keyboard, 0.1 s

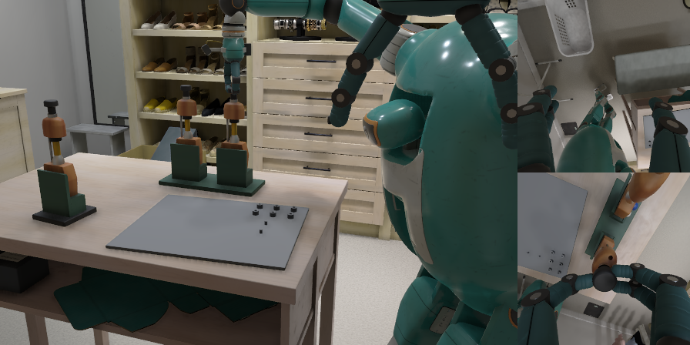R -66 200 1300, -1 100 0, -16 0 99, 19, tips 0 -19 129, 12 17 130, -12 17 130. L 142 85 417, 1 100 0, -87 1 49, 126, tips 0 75 145, 12 -74 147, -12 -74 147. Base. Camera 466, 0 31 95, 100 0 0

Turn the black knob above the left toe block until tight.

R> e1 x15
